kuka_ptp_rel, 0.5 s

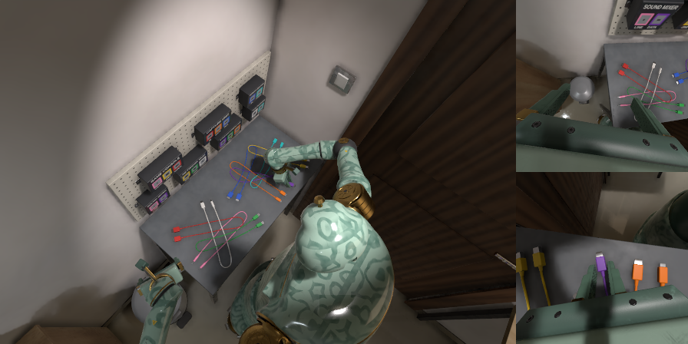R joints 42 60 -69 96 109 -117 -125, 294 -400 815, -47 -16 -87, -32 95 0, 21. L joints 72 72 -69 136 89 -86 69, 425 254 1061, 47 -18 -87, -35 -94 0, 110. Torso joints 379. Base. Camera 166 261 2103, 19 -42 -89, -80 -59 11

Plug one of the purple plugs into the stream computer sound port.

R: PTP_REL {A1 -1.10, A2 0.74, A3 0.18, A4 0.32, A5 -0.59, A6 1.33, A7 -0.72}
R: GRIP(0.0)
L: PTP_REL {A1 0.04, A2 -0.15, A3 -0.02, A4 -0.07, A5 0.02, A6 -0.13, A7 0.09}
